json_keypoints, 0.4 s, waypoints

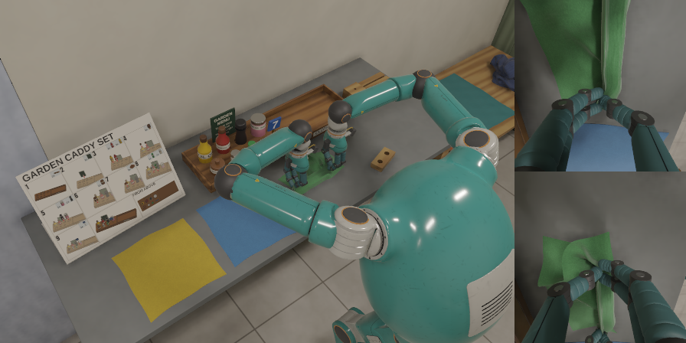R 440 -59 853, 0 1 -100, -100 -2 0, 0, tips 0 -5 146, 12 5 147, -12 5 146. L 444 93 855, 1 -1 -100, -100 1 -1, 0, tips 0 6 145, 12 -3 147, -12 -3 146. Base. Camera -344 795 2074, 55 -38 -74, -57 -82 0
{"right": {"points": [440.4, -60.2, 973.5, 450.1, -58.9, 853.4, 430.1, -59.4, 853.5], "thumb": [0.0, -5.4, 145.6], "index": [11.5, 5.0, 146.7], "middle": [-11.5, 4.6, 146.5]}, "left": {"points": [443.6, 94.0, 974.5, 434.3, 93.1, 854.5, 454.3, 93.0, 854.6], "thumb": [0.0, 6.3, 145.5], "index": [11.5, -3.4, 147.5], "middle": [-11.5, -3.2, 146.1]}, "base": [0.0, 0.0, 0.000]}

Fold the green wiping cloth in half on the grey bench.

{"right": {"points": [450.1, -60.2, 964.0, 459.7, -59.1, 843.9, 439.7, -59.3, 844.0], "thumb": [0.0, 25.8, 124.2], "index": [11.5, -19.5, 132.3], "middle": [-11.5, -19.7, 131.8]}, "left": {"points": [453.5, 94.3, 964.9, 443.8, 93.6, 844.9, 463.8, 93.5, 844.9], "thumb": [0.0, -24.6, 124.9], "index": [11.5, 23.2, 131.8], "middle": [-11.5, 18.6, 133.1]}, "base": [0.2, 0.0, 0.000]}
